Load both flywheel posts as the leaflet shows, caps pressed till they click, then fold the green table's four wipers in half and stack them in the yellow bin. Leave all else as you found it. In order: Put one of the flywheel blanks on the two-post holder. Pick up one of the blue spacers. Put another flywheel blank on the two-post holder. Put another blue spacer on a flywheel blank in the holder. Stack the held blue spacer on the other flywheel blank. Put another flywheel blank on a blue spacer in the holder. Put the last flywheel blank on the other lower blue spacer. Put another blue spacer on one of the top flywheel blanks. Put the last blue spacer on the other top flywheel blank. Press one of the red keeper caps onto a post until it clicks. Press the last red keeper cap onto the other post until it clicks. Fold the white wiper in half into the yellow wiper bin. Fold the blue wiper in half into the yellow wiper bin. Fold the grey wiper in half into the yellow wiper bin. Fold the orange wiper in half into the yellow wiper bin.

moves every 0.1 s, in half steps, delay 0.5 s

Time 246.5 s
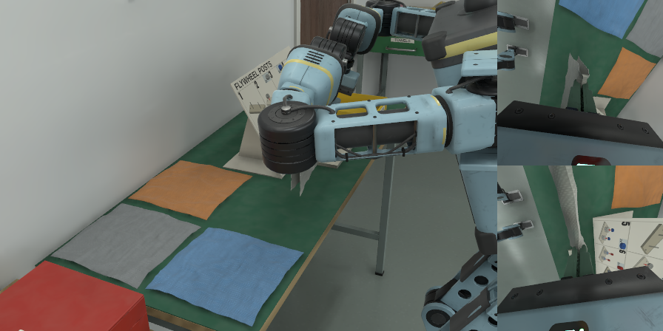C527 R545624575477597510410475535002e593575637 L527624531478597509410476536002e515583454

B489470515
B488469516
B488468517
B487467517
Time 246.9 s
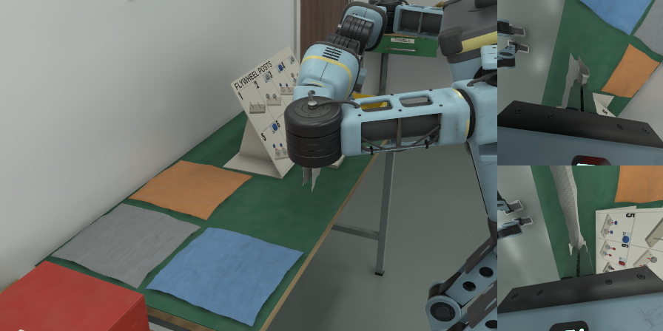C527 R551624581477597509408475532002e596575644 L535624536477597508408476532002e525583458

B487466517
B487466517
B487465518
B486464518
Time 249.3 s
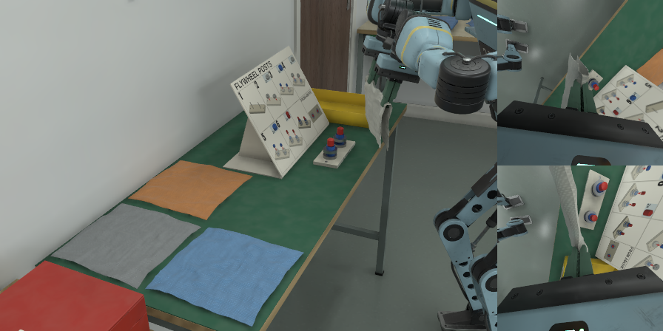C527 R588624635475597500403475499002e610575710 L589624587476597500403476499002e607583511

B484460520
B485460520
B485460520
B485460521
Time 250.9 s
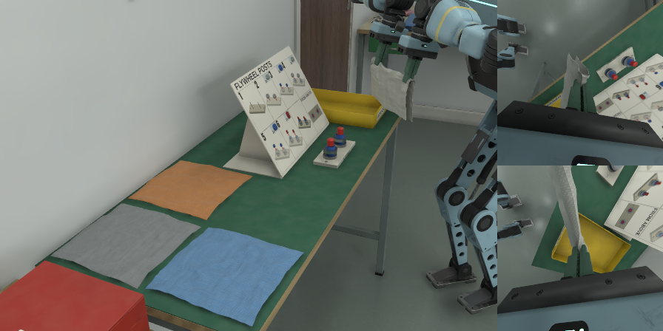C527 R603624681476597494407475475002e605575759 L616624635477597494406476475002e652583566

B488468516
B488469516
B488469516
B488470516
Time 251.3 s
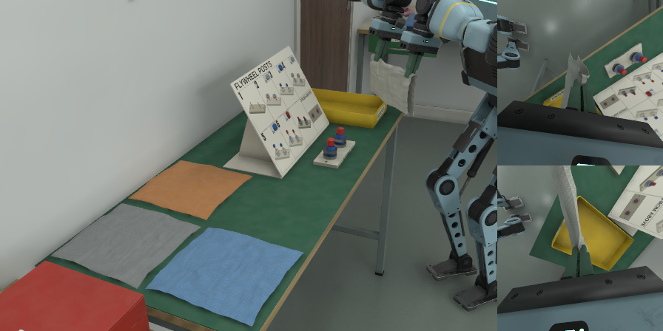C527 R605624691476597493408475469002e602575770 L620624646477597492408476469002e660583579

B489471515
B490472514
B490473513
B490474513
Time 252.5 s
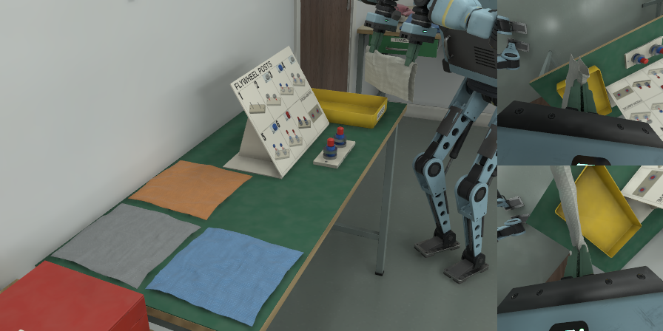C527 R607624718478597489413475457002e593575795 L628624675479597489413476457002e676583614

B494484508
B494485507
B495486507
B495488507
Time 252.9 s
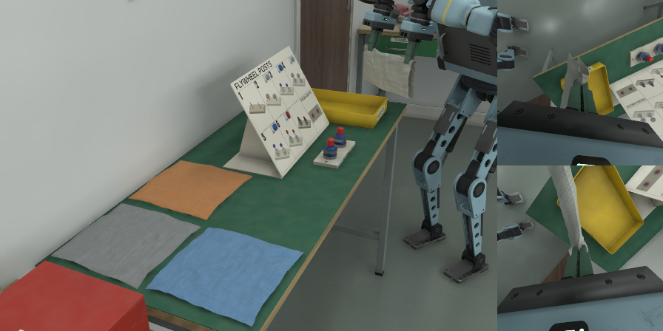C527 R606624723478597489415475454002e590575801 L629624681479597489414476454002e680583623

B496489506
B496490505
B497492504
B497493504
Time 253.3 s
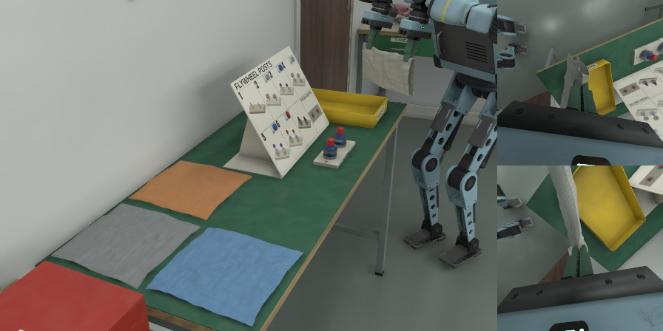C527 R606624729478597488416475452002e588575805 L630624687479597488416476452002e682583630

B497494503
B498495502
B499496502
hold
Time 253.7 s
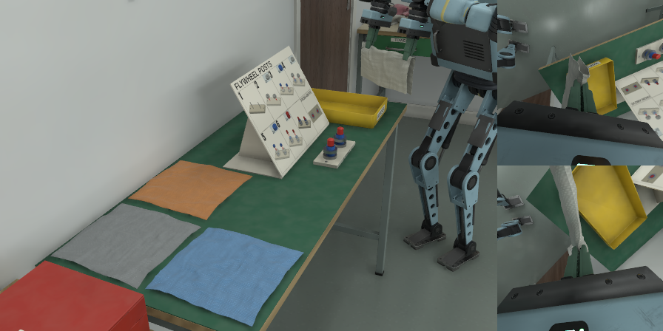C527 R606624732478597488417475450002e586575808 L630624691479597488417476450002e683583634

hold
hold
hold
hold
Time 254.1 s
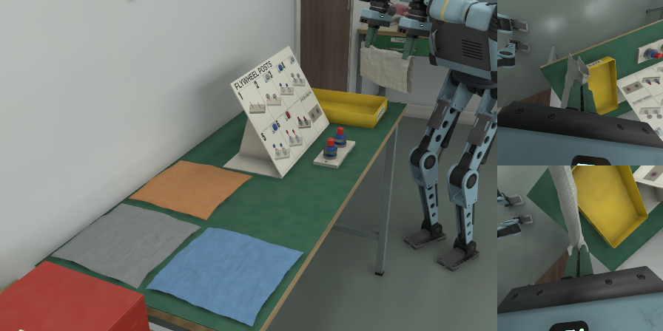C527 R606624734479597487417475450002e586575810 L630624693480597487417476450002e684583637

hold
hold
hold
hold
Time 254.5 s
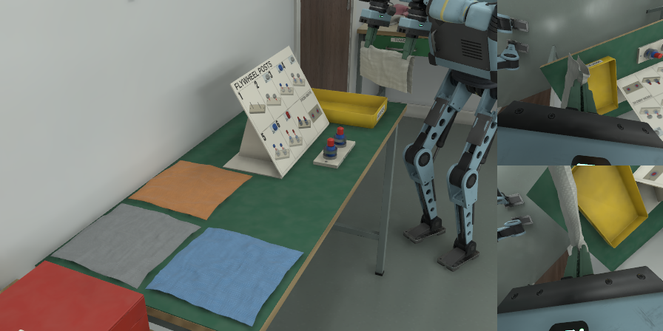C527 R606624734479597487417475449002e585575810 L630624694480597487417476449002e684583637

R487500494499496502500 L492500498499496502500
R473500487498492504500 L483500494498492504500
R456500481496488505500 L473500492496488505500
R444500473495484506500 L465500490495484506500
R440500472495482506500 L463498489494484508500
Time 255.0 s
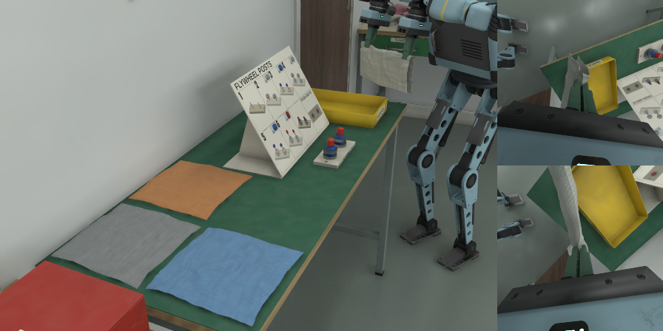C527 R606624735479597487417475449002e585575810 L630624694480597487417476449002e684583637

R440500472495484506500 L463498489494484508500
R441498470495484506500 L463500489494482508500
R441498470492482507500 L460500490495482506500
R441500470492482507500e500498500 L460500490495484506500
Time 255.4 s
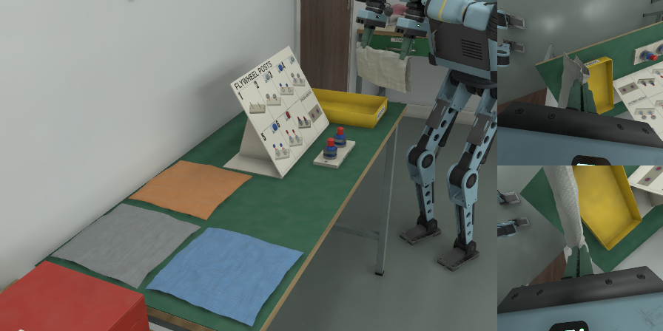C527 R600624732477596485421472445002e585576811 L627624693478596485421473445002e683583639

R441500470493484506500 L462500491492484507500e477480520
R444498469493484506500 L462498491492482507500e477468520
R444498469493482506500 L460496492495482506500e478476523
R444500469493482506500 L460500492495484506500
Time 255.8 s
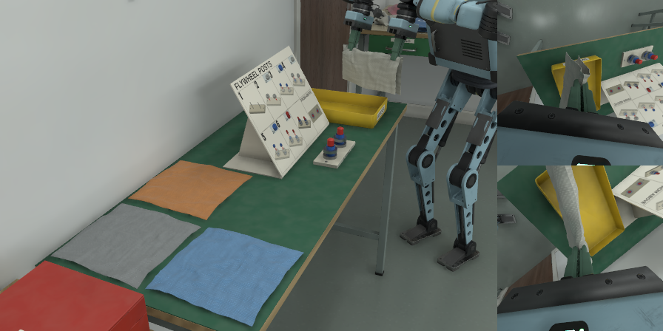C527 R586624726475594478430467437002e585577812 L619624690475594477430466437002e679582642

R444500469493482506500 L460500492493484506500
R447502468493484506500 L461502493491484505500
R448502469491486505500 L462502491493486506500
R460510472494488504500 L469510490493488506500
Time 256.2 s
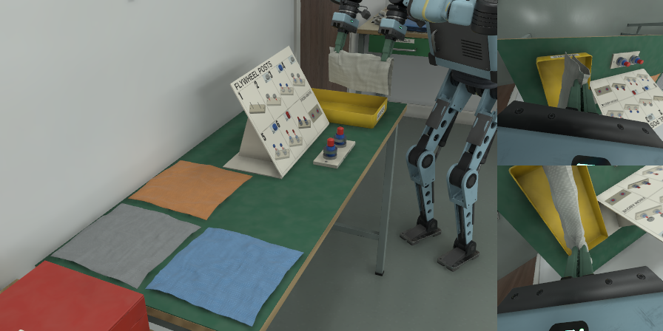C527 R573624719474592470440460430002e585577811 L610624688474592469441460430002e674578646

R471518477494492504500 L477518487494492504500
R477520478495494502500 L482520487496494503500
R477520478496494503500 L482520487496494503500
R483516481496496503500 L485518490496496503500
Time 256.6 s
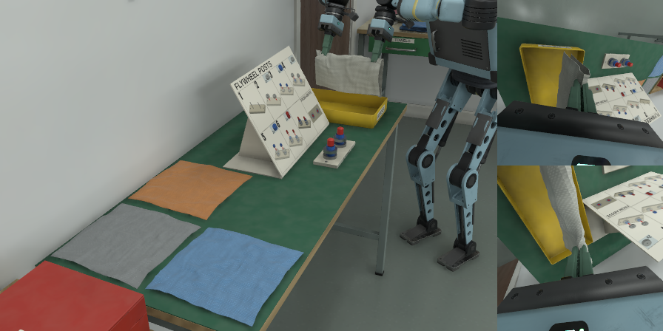C527 R561624712475589462452454425002e586579808 L601624686475589461451454426002e668577652

R488514488497496501500 L490514493497498501500
R492506494497498501500 L495506496
hold
hold
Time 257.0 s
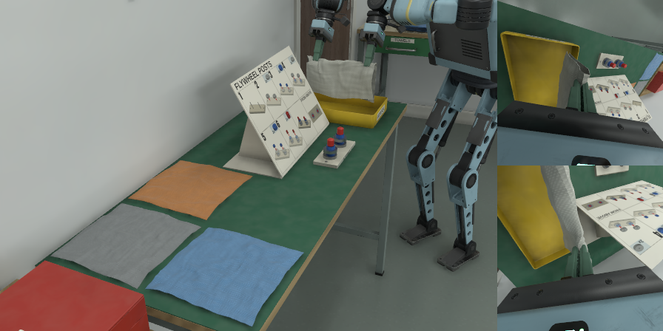C527 R553627707476586456458450424002e586582804 L595627684476587456458450424002e666578656

hold
hold
hold
hold
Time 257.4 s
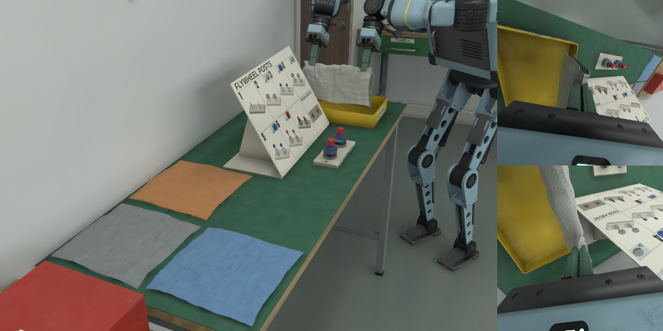C527 R550630704476585453461448424002e586584802 L593630682476585454460448424002e665580658

hold
hold
hold
hold
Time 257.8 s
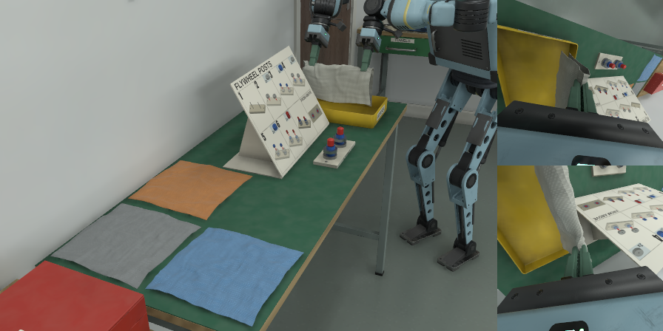C527 R550630704476585453461448424002e586584802 L593630682476585454460448424002e665580658

hold
hold
hold
hold
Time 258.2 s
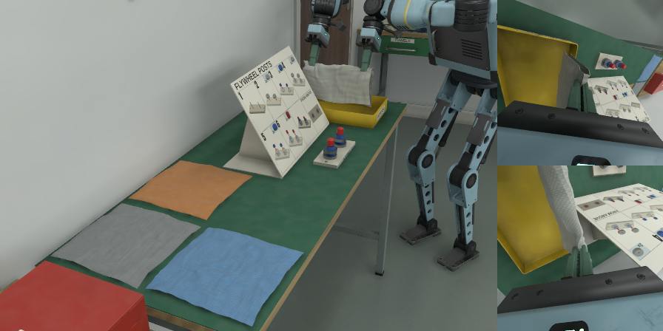C527 R550630704476585453461448424002e586584802 L593630682476585454460448424002e665580658

hold
hold
R497506496 L497506496
R494512493 L493512492
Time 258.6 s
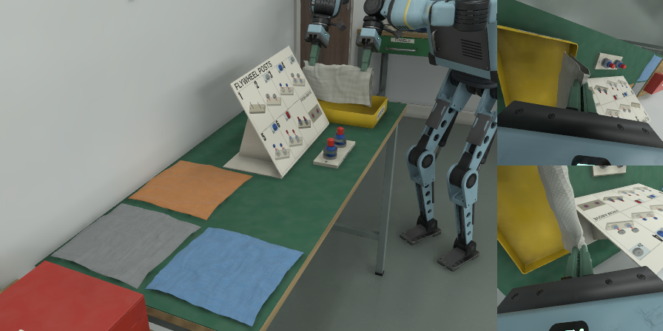C527 R550630704476585453461448425002e586584802 L593630682476585454460448424002e665580658

R492520489 L488520488
R489524486 L487524485499500502500
R487528485 L488528483
R488526483 L488528483
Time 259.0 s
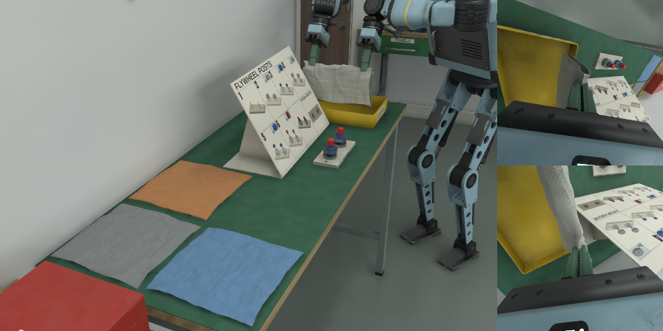C527 R550630704476585453461448425002e586584802 L593630682476585454460448424002e665580658

R489526486502502501500 L487526485
R492524489 L490524489
R495522496 L494522493
R500518500 L500518500
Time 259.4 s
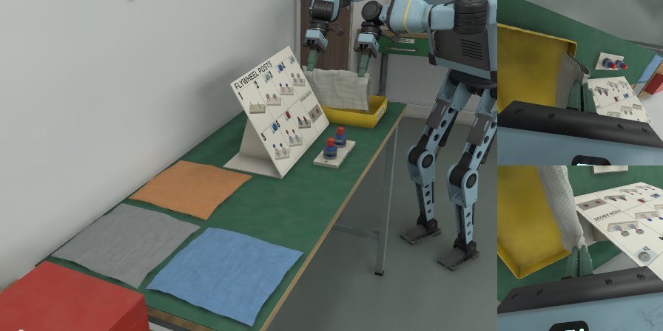C527 R548635701476585453461448424002e587586799 L590635679476585453461448425002e665582658

R504514506 L505516509502500501500
R507514514501500498500e497498512 L507514514503500499500
R508516517504500497500e496498514 L508516515504500497500
R508516517 L509516518
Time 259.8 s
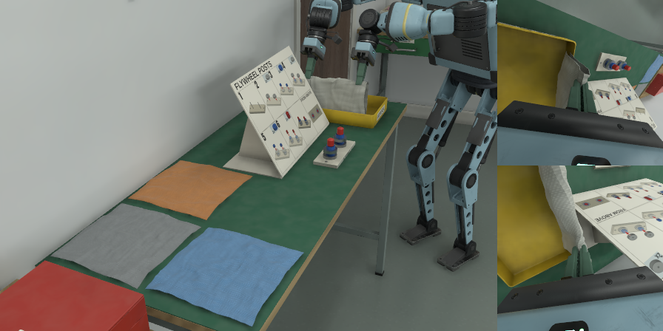C527 R546640699476586454460448424002e588589794 L588640676476585454461448425002e665584658

R509520518504500497500 L509520518503500499500
R509516518504500497500 L508516520504500500500
R510520520505500498500 L509520518505500498500
R510520520 L509520518504500497500
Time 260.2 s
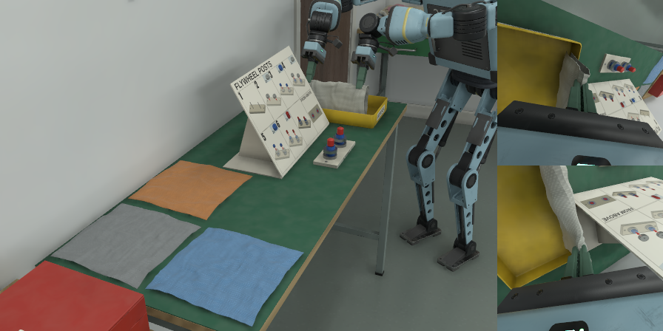C527 R547644701476586455460449424002e588590795 L589644678476586455460449424002e665586659

R509520518504500497500 L508520520504500497500
R509520518504498497500 L510520520504500497500
R508518520505498498500 L511520519504500497500
R509520518 L509518518503500499500
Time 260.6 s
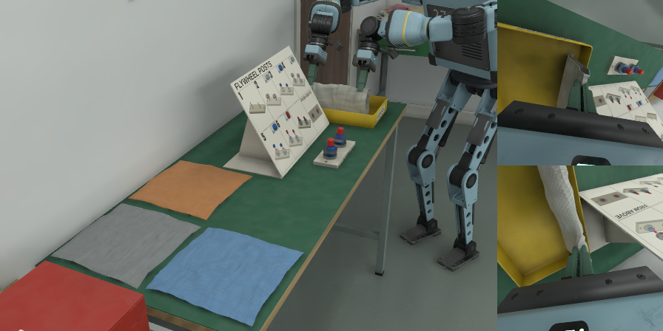C527 R549648705477588458459452423002e588591798 L591648682477587457460451422002e665589659

R509516513503500499500 L507516514503500499500
R506512512 L506512512503500499500
hold
hold
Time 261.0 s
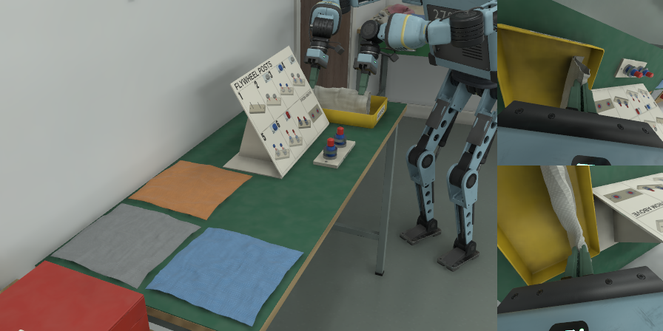C527 R551652709479589460458455421002e588593801 L593652686479589460458454421002e664592660

hold
hold
hold
hold
